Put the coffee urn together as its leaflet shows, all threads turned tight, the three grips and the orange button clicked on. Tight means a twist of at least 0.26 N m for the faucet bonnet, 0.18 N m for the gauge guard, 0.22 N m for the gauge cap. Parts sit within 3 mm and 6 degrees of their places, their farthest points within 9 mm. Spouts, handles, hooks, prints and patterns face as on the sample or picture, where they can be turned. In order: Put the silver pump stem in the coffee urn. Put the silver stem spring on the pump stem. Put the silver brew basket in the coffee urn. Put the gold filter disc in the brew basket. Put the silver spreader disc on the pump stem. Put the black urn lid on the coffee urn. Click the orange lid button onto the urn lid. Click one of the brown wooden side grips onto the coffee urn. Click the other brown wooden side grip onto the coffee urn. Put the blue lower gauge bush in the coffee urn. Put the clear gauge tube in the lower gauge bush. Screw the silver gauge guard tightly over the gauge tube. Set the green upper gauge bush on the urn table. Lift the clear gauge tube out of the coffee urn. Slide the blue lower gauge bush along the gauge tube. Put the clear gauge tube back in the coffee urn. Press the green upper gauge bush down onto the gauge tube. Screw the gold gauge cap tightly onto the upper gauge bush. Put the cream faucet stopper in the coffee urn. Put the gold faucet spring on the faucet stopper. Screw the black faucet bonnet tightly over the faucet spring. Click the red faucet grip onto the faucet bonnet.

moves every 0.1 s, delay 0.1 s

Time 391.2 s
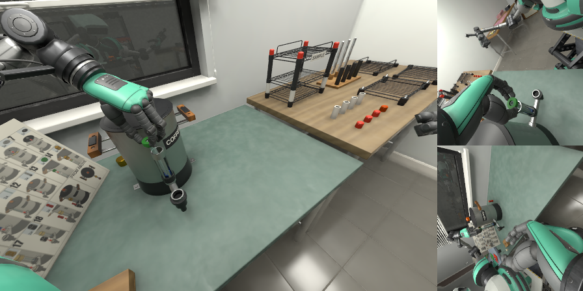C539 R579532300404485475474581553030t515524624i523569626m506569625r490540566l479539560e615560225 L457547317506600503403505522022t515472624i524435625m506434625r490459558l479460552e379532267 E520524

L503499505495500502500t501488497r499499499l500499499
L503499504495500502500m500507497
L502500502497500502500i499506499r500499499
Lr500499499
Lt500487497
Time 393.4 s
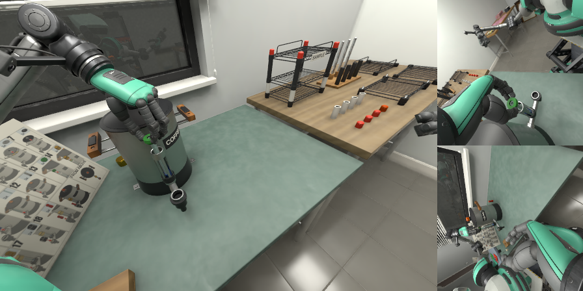C539 R579533300404485475474581553030t515524624i523569626m506569625r490540566l479539560e615560225 L457546318503600496402504522022t515472625i523436625m506434625r490457556l478459551e385542277 E520524

hold
hold
hold
L499499499
L499499498
hold
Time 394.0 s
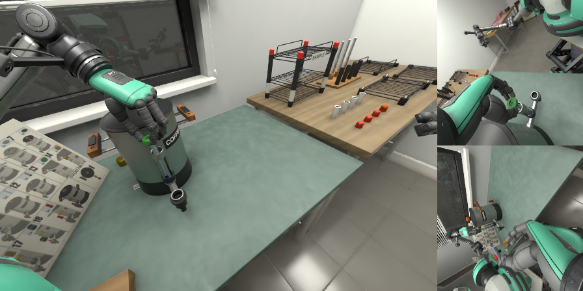C539 R579533300404485475474581553030t515524624i523569626m506569625r490540566l479539560e615560225 L457546317503600496402504522022t515472625i523436625m506434625r490457556l478459551e384542277 E520524

L500500499
L500501499
hold
L500502500t499487496
L500502500
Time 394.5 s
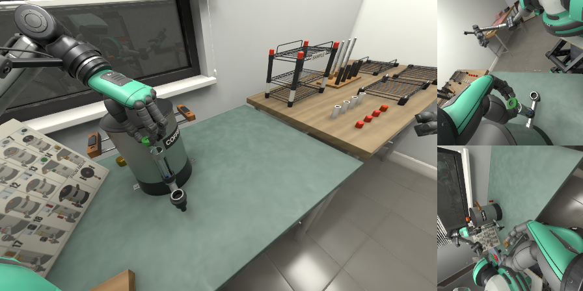C539 R579533300404485475474581553030t515524624i523569626m506569625r490540566l479539560e615560225 L457546317503600496402504522022t515472625i523436625m506434625r490457556l478459551e383541276 E520524

L500503500
L500502500
L500502500
L500502500
hold
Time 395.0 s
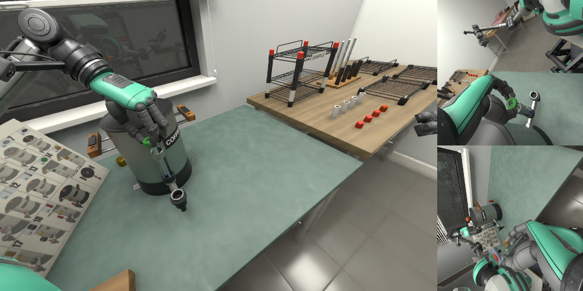C539 R579533300404485475474581553030t515524624i523569626m506569625r490540566l479539560e615560225 L457547317503600496402504522022t513472624i523436625m506434625r490457556l478459551e383541275 E520524

hold
Lt502487497m501507498
hold
hold
L500502501t502481494i499508497m500510496
L500503502500500499500t502479493i499509497m499511496
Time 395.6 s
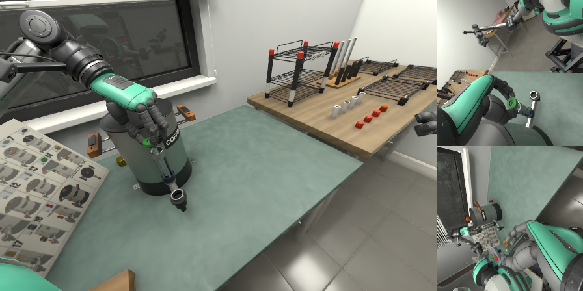C539 R579533300404485475474581553030t515524624i523569626m506569625r490540566l479539560e615560225 L457548317503600496402504522022t514472624i523436625m507434625r490457556l478459551e383541275 E520524

L500504502501500499500t503479493
L500503502i498509497
L501503502501500499500
L501504502
L500504501
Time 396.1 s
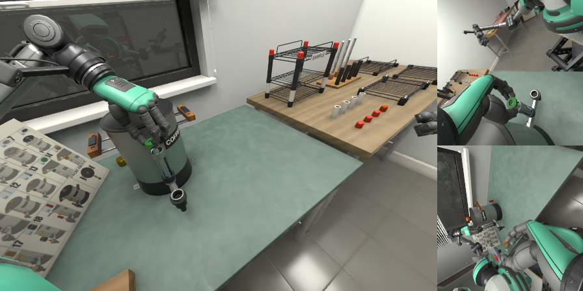C539 R579532300404485475474581553030t515524624i523569626m506569625r490540566l479539560e615560225 L457549318504600497403505522021t515471624i523436625m506434625r490457556l478459551e383541274 E520524

L500504500
L500503500
L500503500
hold
hold
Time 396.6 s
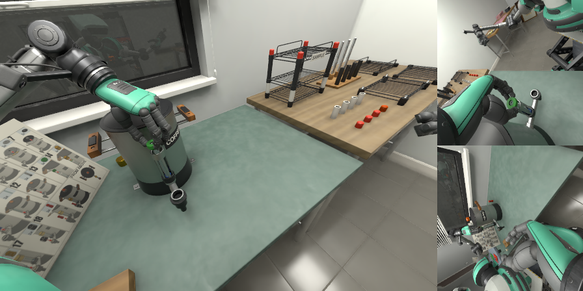C539 R579533300404485475474581553030t515524624i523569626m506569625r490540566l479539560e615560225 L457551318505600497403505522021t515471624i523436625m506434625r490457556l478459551e382540274 E520524

hold
L500502500
L500503500
L500504500
L500504500
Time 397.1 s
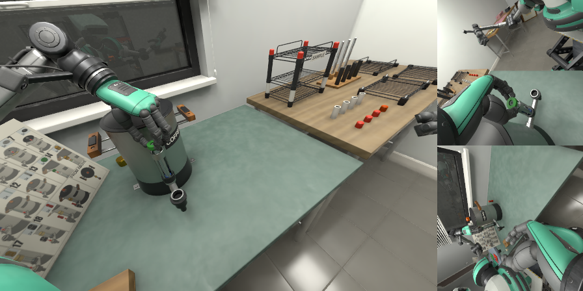C539 R579533300404485475474581553030t515524624i523569626m506569625r490540566l479539560e615560225 L457551318505600497403505522021t515471624i523436625m506434625r490457556l478459551e382540273 E520524

L499504501
L499504501t501485496i499507498m500509497
L500502500t500495499i500503499m500503499
L500500500t500501500i500499500m500499500
Lt500501500
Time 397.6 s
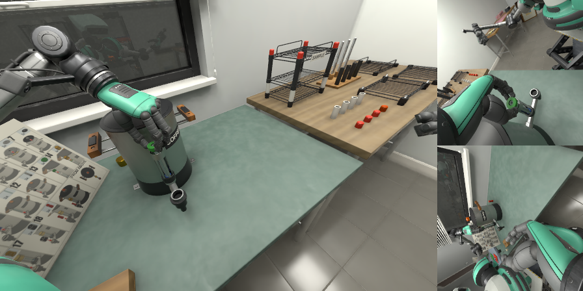C539 R579533300404485475474581553030t515524624i523569626m506569625r490540566l479539560e615560225 L457552318505600497403505522022t515472624i524436625m506434625r490457556l478459551e381539273 E520524

Lt500501500i500498500m500498500
Lt500502500i500498500m500498500
Li500498500m500498500
L500499500501500500500
L500498500t500502500i500499500r500502503l501502502
L500495499502499500500i500499500r500502506l500502505
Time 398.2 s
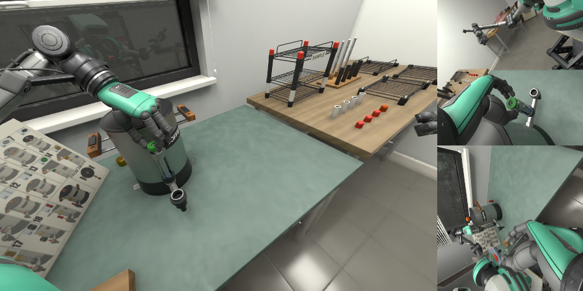C539 R579532300404485475474581553030t515524624i523569626m506569625r490540566l479539560e615560225 L457552318505600498403505522029t515475624i524432625m506430625r490457556l478459551e381540273 E520524

L500493499503499500500i500499500r500502506l500502505
L500492500503499500500i500499500r500500503l500500502
L500492500503500500500t501497500i500502500m500502500r500500505l501500504
L500494500t501491500i500508500m500508500
L500496500502500500500t500489500i500511500m500512500
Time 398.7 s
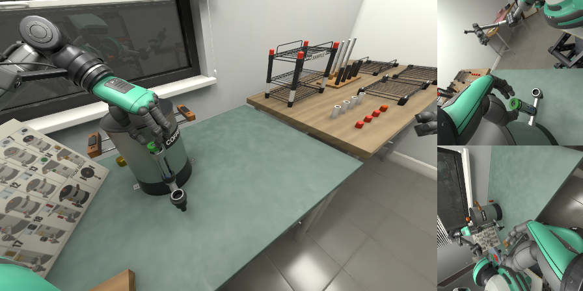C539 R579532300404485475474581553030t515524624i523569626m506569625r490540566l479539560e615560225 L457549319504600502402504521030t515476624i524431625m506430625r490460563l478461557e381539272 E520524

Lt500497500i500501500m500501500
Lt501490497i499504498m500504498r500500498l500500499
Lt500497500i500503500m500503500r500500499l500500501
Lt500497499i500503500m500503500l501500500
Lt501492497i499505499m500505498r500500498l500500498
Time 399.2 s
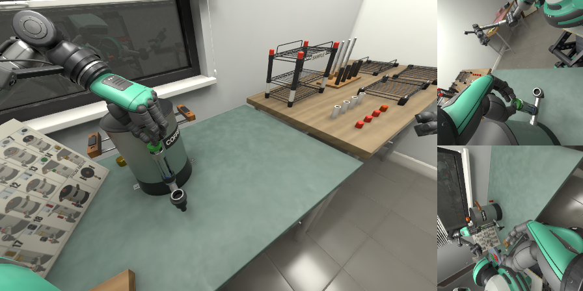C539 R579532300404485475474581553030t515524624i523569626m506569625r490540566l479539560e615560225 L457548319504600504402504521007t516463623i523441624m506440624r490460565l479461559e381538272 E520524

L500500499t500502500i500499500m500499500r500500501l500500501
Lt500497500i500502500m500502500r500499500l500500499
Lt500491497i499505498m500505498r500499498l500499498
L500500500t499504502i500500501m500500501r500500501l500500501
Lt500503501i500499501m500499501l500500501
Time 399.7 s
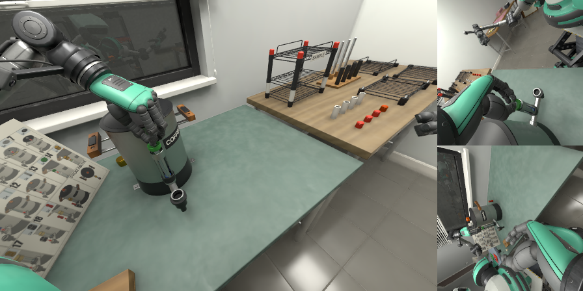C539 R579532300404485475474581553030t515524624i523569626m506569625r490540566l479539560e615560225 L457548318505600504402504521000t516458622i523445624m506444624r490459564l479461558e381538272 E520524

Lt501496499i500503500m500502500r500500499l501500499
L500500500499500501500t500506501i501496500m500496501r500500501l501500501
L499500500
L499500501
L499500501499500500500
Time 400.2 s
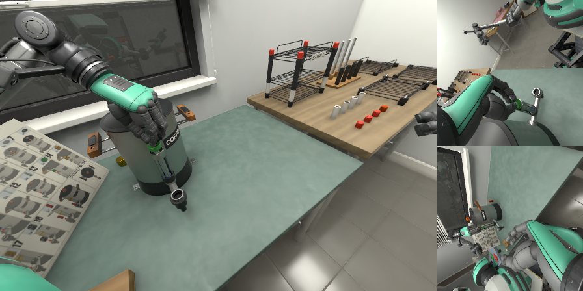C539 R579532300404485475474581553030t515524624i523569626m506569625r490540566l479539560e615560225 L457549319504600503402503521007t515464624i524441625m506441625r490460566l479461559e382539273 E520524

L500500500
hold
hold
L500501499501501500500
L501502499
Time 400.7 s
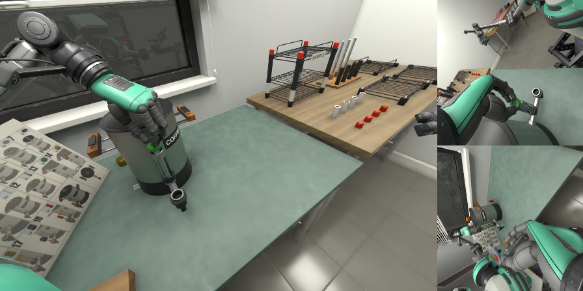C539 R579533300404485475474581553030t515524624i523569626m506569625r490540566l479539560e615560225 L457549319504600502402503521012t515467624i524440625m506439625r490460566l479461560e382540273 E520524

L501503499
L500504500
L499505500
L499506500
L500508500
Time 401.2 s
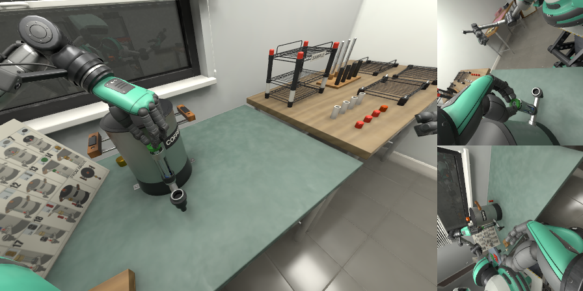C539 R579533300404485475474581553030t515524624i523569626m506569625r490540566l479539560e615560225 L457550319504600503403503522012t515467624i524440625m506440625r490460566l479461560e381539272 E520524

L500510501
L500510501m501499501
L500510501
L500510501t500501501m501498502
L499509501i499501500m500497502
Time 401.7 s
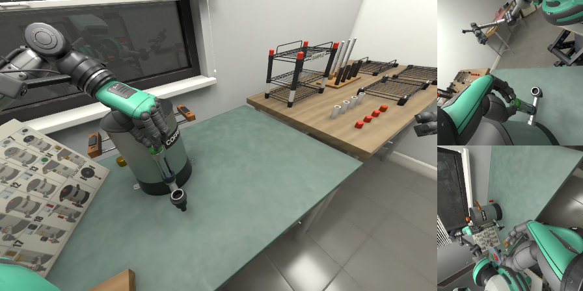C539 R579533300404485475474581553030t515524624i523569626m506569625r490540566l479539560e615560225 L457552319504600503403503522011t515466624i524439625m507441624r490460566l479461560e380537271 E520524

L499508501
L500509501t501502501m500496502
L500509501m500496503
Lt501503501i500502500
hold
Lt502504501m500495503
hold
R501499501500501498500t500498500i501502499m500503500 L500508501t502504501m501494503
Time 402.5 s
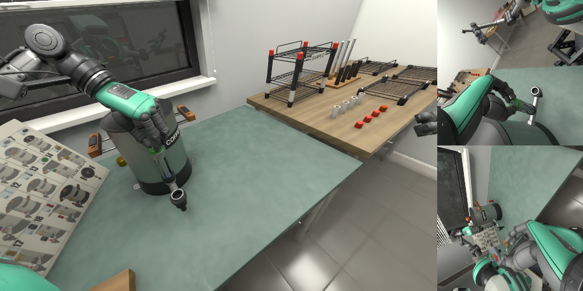C539 R579533300404485475474581553030t515524624i523569626m506569625r490540566l479539560e615560225 L457552319504600504403503522010t514465624i524440626m506442624r490460566l479461560e380536270 E520524

R504497499501504494500 L500505501
R507495497502507489500m500502500 L500502500t502504501m501493504
R510493496503509486500i500501500 L500499500
R512492495504510484500 L500492499t502504501m500493503
R512492494504510484500 L500482500t500501500
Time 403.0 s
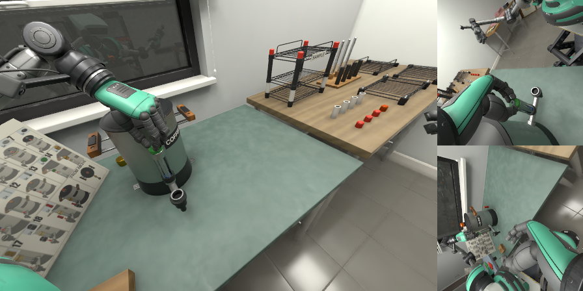C539 R582531299401498483489582557034t515522624i524571625m506572625r490540566l479539560e617557221 L457552318504600503403503522013t516468625i524440626m507440626r490460566l479461560e380537271 E520524

R512492494504510483500 L499472500500499500500t499503499i500495500m500495499
R512493494504510483500 L496466500500498500500t499508499i500489500m500494498
R512493494504511484500 L486465502500496501500t499513500i500484500m500490498
R512493494504511484500 L472465506499493502500t499515500i500484500m500488499
R512492493504511484500 L460469512499490502500
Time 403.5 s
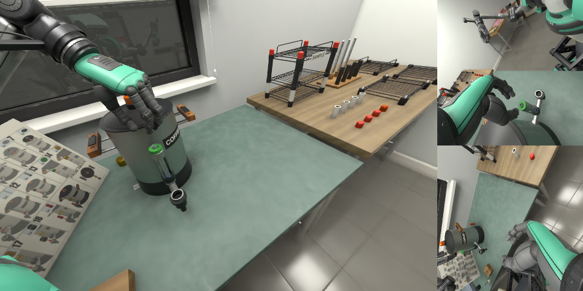C539 R588529297404527502522576562034t515522624i524571625m506572625r490540566l479539560e621550213 L455538319504600503402503519033t515477624i524430625m507428626r490460566l479461560e385542278 E520524

R512492494504510484500 L453477519499488502500t500505500
R512493494504510484500 L451485524499486502500
R512493494504511484500 L451491528499485503500e497491496
R511493494505511484500 L452495531499484503500e498491497
R511493494505511485500 L452499533500484503500e501492502
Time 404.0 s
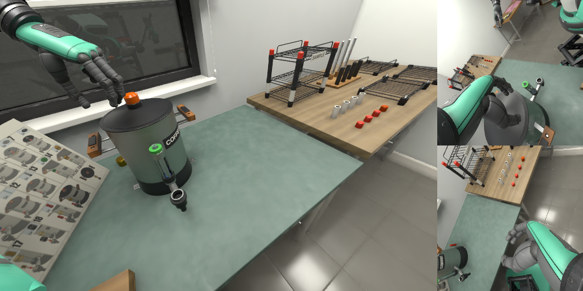C539 R595526295417551522553560559034t515522624i524571625m506572625r490540566l479539560e623544205 L433527329500600501400500497052t515487625i524420625m507420626r490460566l479461560e384537278 E520524

R511494494505511485500 L453505535500483503500
R511494494505511484500 L455510536499484503500
R510494494505511484500 L458517536499484503500
R509494495505511485500 L461524535499485503500
R509494495505511485500 L464532533500487503500
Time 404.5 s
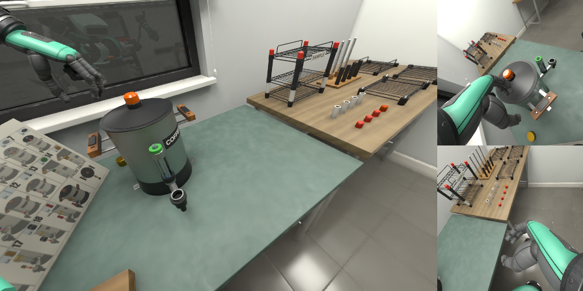C539 R601524292440568542578537551034t515522624i524571625m506572625r490540566l479539560e623538196 L410530346497600499405497470052t515487625i524420625m507420626r490460566l479461560e387536281 E520524

R508495495505511485500 L468539529500489502500
R507496496504510487500 L473546524500490502500
R505497497503508490500 L477552519500492502500
R504498498502505493500 L482555515500494502500
L486556511500495501500
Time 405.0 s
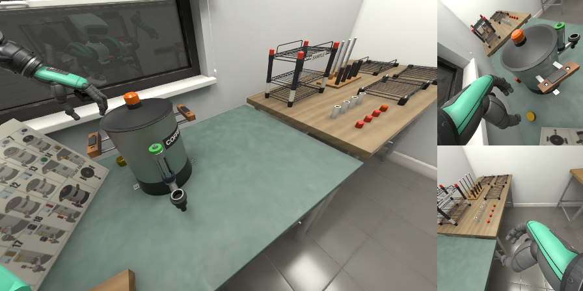C539 R606522291466575556592514538034t515522624i524571625m506572625r490540566l479539560e623535191 L395550359495600497412494452052t515487625i524420625m507420626r490460566l479461560e387538281 E520524

R501500499500501499500 L489556507500496501500
L492556505500497501500
L494556503501498501500
L496556502501498501500
L497550501
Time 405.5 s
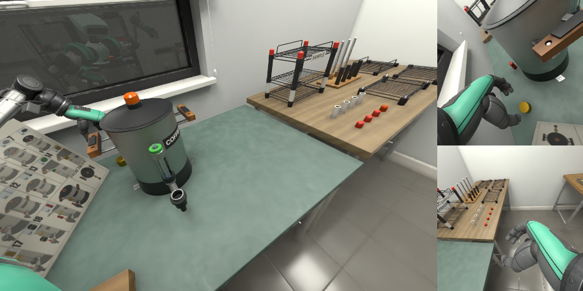C539 R607521291469576557593510536034t515522624i524571625m506572625r490540566l479539560e623535191 L390578363494600495415493447052t515487625i524420625m507420626r490460566l479461560e383542275 E520524

L499541501
L499527500
hold
hold
hold
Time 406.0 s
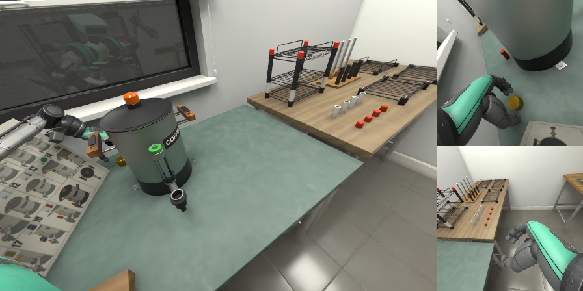C539 R607521291469576557593511536034t515522624i524571625m506572625r490540566l479539560e623535191 L389596363494600496416493447052t515487625i524420625m507420626r490460566l479461560e383546273 E520524

hold
L502503504t500497500i500503500m500503500
L504507507t500495500i500502500m500502500r500500499l500500499
L505511506t501489499i500504500m499505499r500500498l500500498
L502513503t500496500i500504500m500504500r499500500l500501500
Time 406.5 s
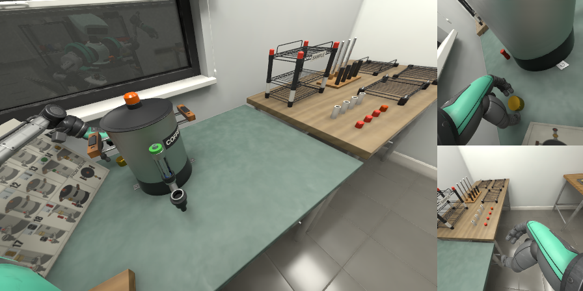C539 R607521291469576557593511536034t515522624i524571625m506572625r490540566l479539560e623535191 L390597365494600496416493447048t515484625i524422625m507422626r490460566l479461560e384547275 E520524

L500513500t500496500i500505500m500505500r500500501l500500501
L499512500t499497500i500505500m500505500r500500501l500500501
L500507500t500501500i500505500m500505500
L500503500i500505500m500502500
Lt500502500i500505500m500499500
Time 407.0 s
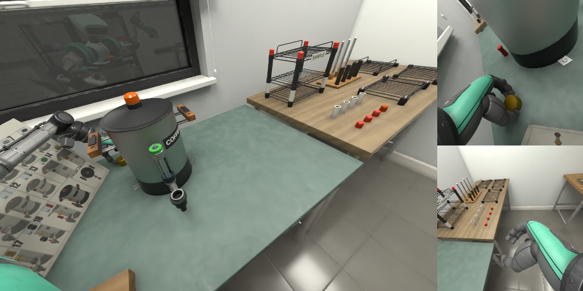C539 R607521291469576557593511536034t515522624i524571625m506572625r490540566l479539560e623535191 L390603365494600496416493447035t515478624i524429625m506428625r490460566l479461560e385550276 E520524

Li500505500
Lt500495499i500502499m500503499
Lt501489498i500502499m500506499r500500497l500500498
Lt501490498m500505499l501500497
Li499504499r500500497
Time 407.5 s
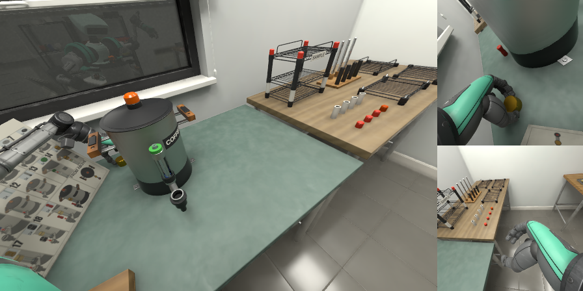C539 R607522291469576557593511536034t515522624i524571625m506572625r490540566l479539560e623535191 L390603365494600496416493447033t515479624i524432625m506430625r490460565l479461559e385550276 E520524

Lt501491499i499505499m500505499r500500497l501499497
Lt501489498i499506498m500506498r500500497
Lr500500497l500500498
L500493500500499500500t500488498i499506499r500500497l500500498
L500483500l500500498
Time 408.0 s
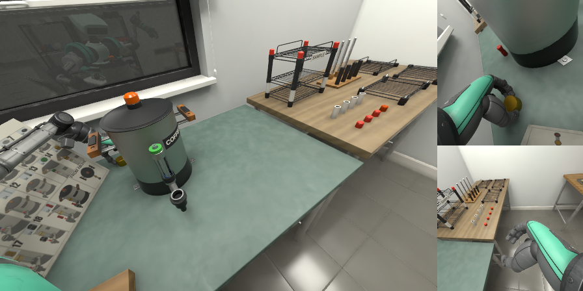C539 R607522291469576557593511536034t515522624i524571625m506572625r490540566l479539560e623535191 L390603365494600496416493447031t515478624i524432625m507431625r490460560l479460555e385550276 E520524

L501469500500498500500r500499497l500499498e496486497
L502458500500496500500
L503451500500494499500
L505450500500494499500r499499499l500499499
L508449501500493499500
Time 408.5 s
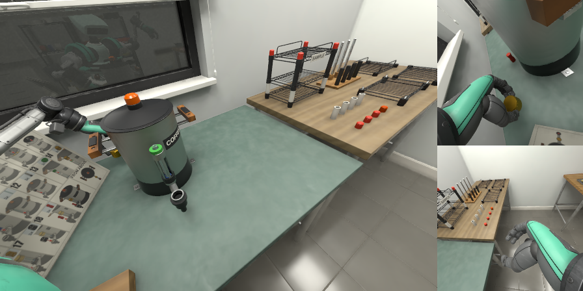C539 R607522291469576557593511536034t515522624i524571625m506572625r490540566l479539560e623535191 L391588366494600496419493442031t515478624i524432625m507431625r490459557l479459552e383544275 E520524

L511449501500492500500t501487497m499506498r500499499l500499499
L514450501500491500500t501485497i499507498m499507498r500498499
L516452501500491500500t501484497i499508498m500508498
L516458501500492499500t501483496
L515468501500493499500
